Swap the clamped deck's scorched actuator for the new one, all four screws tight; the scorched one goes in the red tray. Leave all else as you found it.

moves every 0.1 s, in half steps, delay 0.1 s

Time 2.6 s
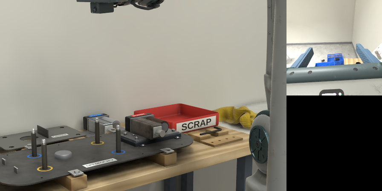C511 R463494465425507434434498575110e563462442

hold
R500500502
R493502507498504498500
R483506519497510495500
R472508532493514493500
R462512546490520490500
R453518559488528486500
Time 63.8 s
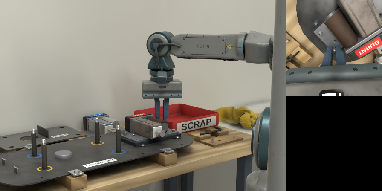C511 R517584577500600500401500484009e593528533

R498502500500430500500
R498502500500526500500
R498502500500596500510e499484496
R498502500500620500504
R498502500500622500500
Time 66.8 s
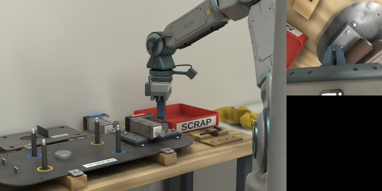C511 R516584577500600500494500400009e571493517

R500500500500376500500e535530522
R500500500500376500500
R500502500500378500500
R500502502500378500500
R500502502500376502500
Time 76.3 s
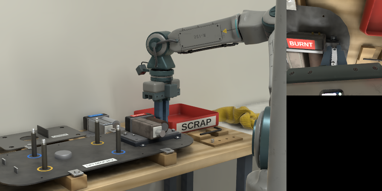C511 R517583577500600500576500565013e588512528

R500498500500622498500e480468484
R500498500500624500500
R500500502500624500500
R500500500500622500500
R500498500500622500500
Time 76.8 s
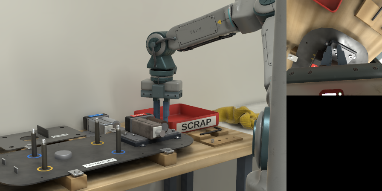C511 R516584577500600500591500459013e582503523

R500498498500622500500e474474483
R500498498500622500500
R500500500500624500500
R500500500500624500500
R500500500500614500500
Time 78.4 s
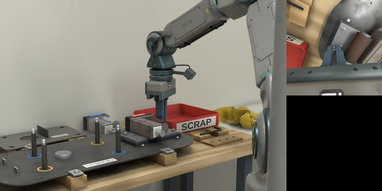C511 R516583577500600500460500408009e570492516

R500500498500406500500
R500502500500382500500
R500502500500376500500
R500502500500376500500
R500502500500376500500e533532522
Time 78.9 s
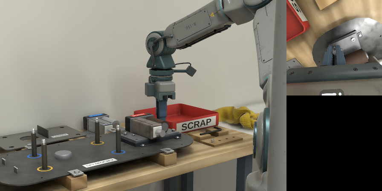C511 R516583577500600500537500407009e576497519

R500502500500376502500
R500502502500378502500
R498502502500378500500
R498502502500376500500e525538518
R498502502500376502500
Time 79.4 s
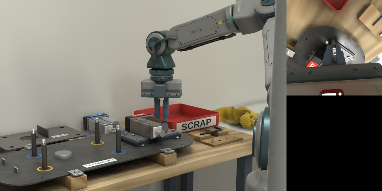C511 R516583577501600500600499493009e583504524

R498504502500376502500
R498504502500376502500
R498504502500378502500e519540517
R496504501500378502500
R496504501500376502500
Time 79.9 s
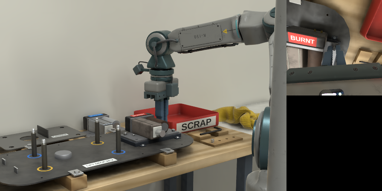C511 R517583577501600500549499587009e589514528

R496504501500376502500
R496504499498376502500e510538514
R496504499498376502500
R496504499498376502500
R496504499500376502500e506534511
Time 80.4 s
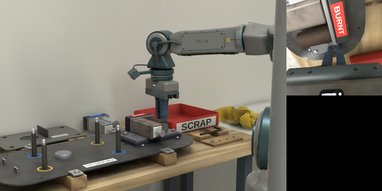C511 R517583577501600500442500582009e591522531

R498504500500378502500
R498504500500378502500
R498502500500376500500e502530511
R498500500500376500500
R498498500498386500500
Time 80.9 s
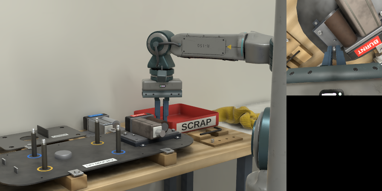C511 R517583577500600501401500484009e593530534

R498498500500428500500
R498500500500472500500
hold
hold
R500488500500516500500
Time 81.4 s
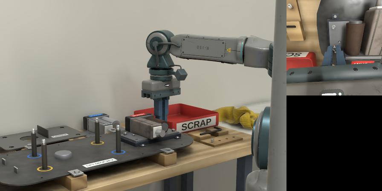C511 R516583577500600500425500434009e593532535

R504478499500536500500
R518474499500562500500e514482490
R538478502500586500500e527480484
R554486503500600500500e541476476
R565494501500606500500e549474472
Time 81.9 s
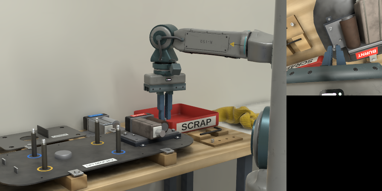C511 R520578577500600500404500471009e595528532

R571498500500610500500e552474468
R573500500500610500500e548472466
R571500500498610500500e545472465
R571498502498610500500e541470464
R571500502500610498500e537470464
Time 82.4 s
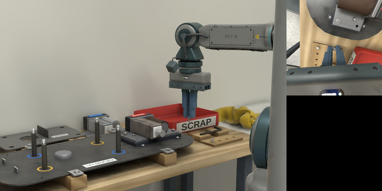C511 R538577578500600500424500564009e608521524

R569502502500610498500e533470463
R561510500500612500500e528472466
R553520501500610500500e521476471
R538534500500606500500e511484482
R524544500500596500500e504490490
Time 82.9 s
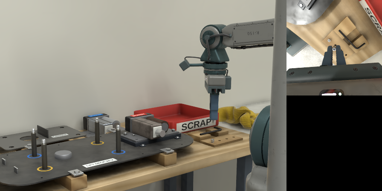C511 R555580578500600500514500599009e616513515

R512540500500574498500e498494498
R504530501500550498500e496498501
R500516500500526500500e496498501
hold
R500500500
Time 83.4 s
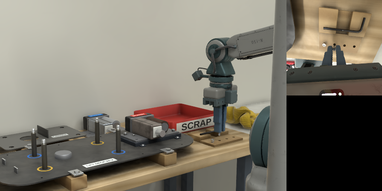C511 R558588578500600500567500574009e616512514

hold
hold
R500504500
R502510498
R502516498
R502518500
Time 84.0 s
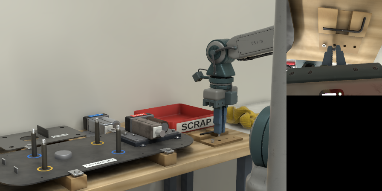C511 R559590578500600500567500574009e616512514

R500516500
R498514500
R500510500
R500508500
hold
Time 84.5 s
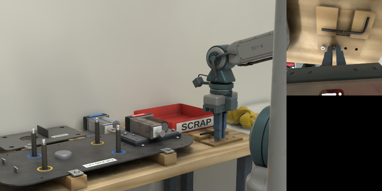C511 R559593578500600500567500574009e616514515

hold
R500500500500500500510
R500500500500500500507
hold
R500500500
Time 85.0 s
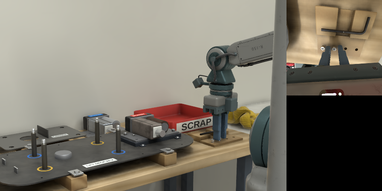C511 R559594578500600500567500574019e616514515

R500490500
R500472500
R500444500
R500416500
R498398500500502500500e489462480
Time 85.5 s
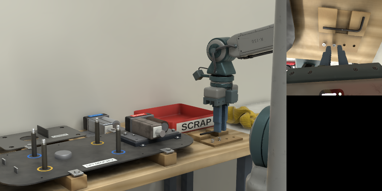C511 R559586578500600500567500574016e616511514

R492392499500506500500e485462481
R475410494500522500500
R444440482500548500500
R415468475500570500500
R396488470498588500500
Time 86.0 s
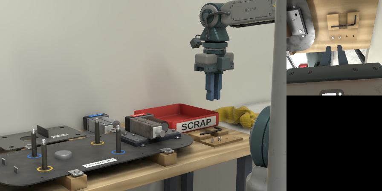C511 R551564576500600500583500555016e610500509

R388498467498596500500
R386500466500600500500e416464502
R386498466500600500500e415468502
R386498466500600500500e411472501
R386498466500600500500e409478499
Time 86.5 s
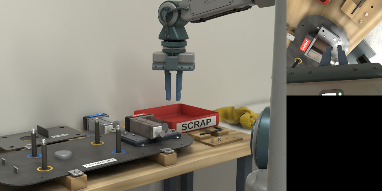C511 R521563567500600500596500471016e588489510

R386500466500600500500e409484499
R394508468500598500500e413490499
R405522472500598500500e421498499
R432546480500594500500e437504503
R463572490500588500500e456510509
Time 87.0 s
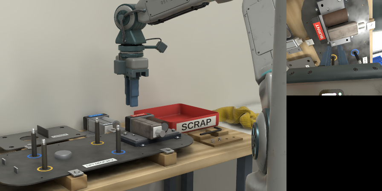C511 R494566558500600500537500407016e565486509

R489578496500572500500
R498566498500552500500
R500538500502532500500
R502516500
hold
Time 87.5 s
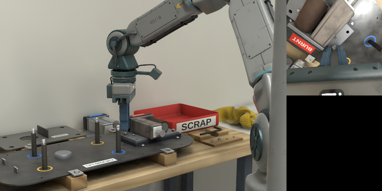C511 R491582558500600500487500401016e557488511

hold
hold
R500506500498500500497
R500512500
R500514500500500502500
R500510500
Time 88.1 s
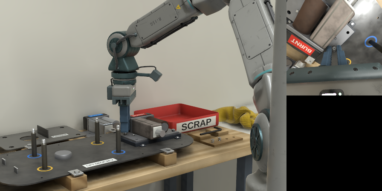C511 R491583558500600500487500401013e557489512

R500506500500500500500
R500504500500500500487
R500502500500500500500
R500502500500492500500
R500502500500450500500
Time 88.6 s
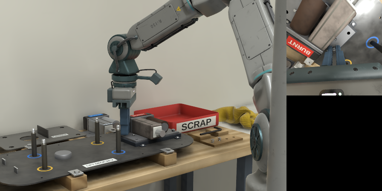C511 R491584558500600500487500401008e557489512

R500502500500406500500
R500502500500382500500
R500502500500376500500e531532532
R500502500500376500500
R500502500500376500500
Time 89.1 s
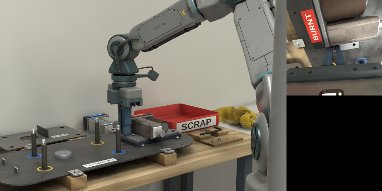C511 R491584558500600500562500421008e562494517

R500502502500376500500
R500502502500376500500
R500502502500376502500e528540529
R500502502500376502500
R500502502500376502500
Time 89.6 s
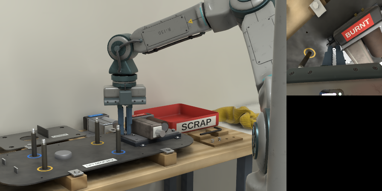C511 R491584558501600500598499521008e568502524

R500502502500376500500
R498502502500376500500e516544525
R498502502500376502500
R498504502500374502500
R498504500500374502500
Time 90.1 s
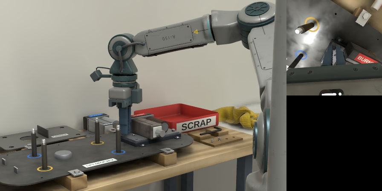C511 R491584558500600500523500597008e573512530

R498504500500376500500e511540518
R498504500500376500500
R498504500498376502500
R498504500498376502500
R498504500500376500500e504538515
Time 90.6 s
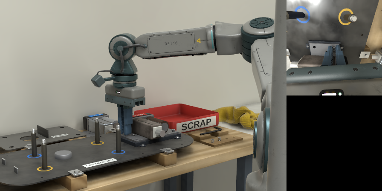C511 R491584558500600500422500563008e576521534

R498504500500376500500
R498504500498374500500
R498504500498374500500e505534509
R500504500500376502500
R500504500500394502500
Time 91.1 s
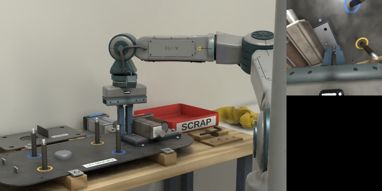C511 R491584558500600500410500457008e576529537

R500504500500476500500e497510504
R500504500500564498510
R500504500500612500505
R500502500500624500500e499474492
R502498500500624500500
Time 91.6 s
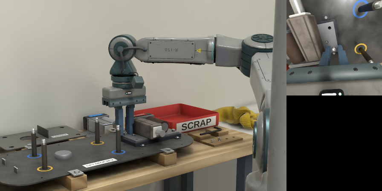C511 R491584558500600500409500458013e576530537

R500498498500622500500
R500498498500622500500e498470489
R500498500500624500500
R500500502500624500500
R500500500500622500500e494468487
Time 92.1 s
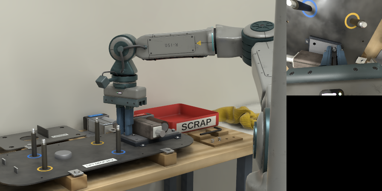C511 R491584558500600500423500564013e576522534

R500500500500622500500
R500500500500624500500e490468486
R500498500500624500500
R500498500500622500500
R500498500500622500500e485464479
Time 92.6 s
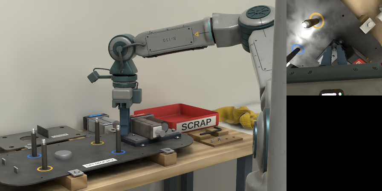C511 R491584558500600500525500597013e573513530

R500500498500624498500
R500500500500624498500
R500498500500622500500e483466479
R500498500502622500500
R502500500500622500500
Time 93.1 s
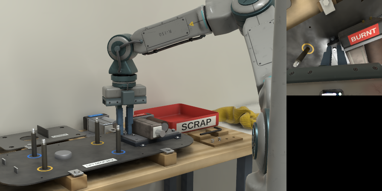C511 R491584558500600500598500520013e569503524

R500500500500622500500
R500500500500624500500e476470476
R500498500500624500500
R500498500500622500500
R500498500500622498500
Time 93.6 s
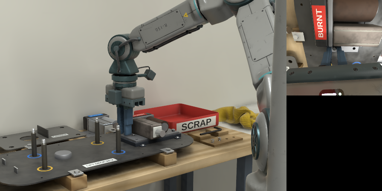C511 R491584558500600500560500420013e562494518

R500500500500614500500
R500500500500572500500
R502500498500528500500
R500500500
hold
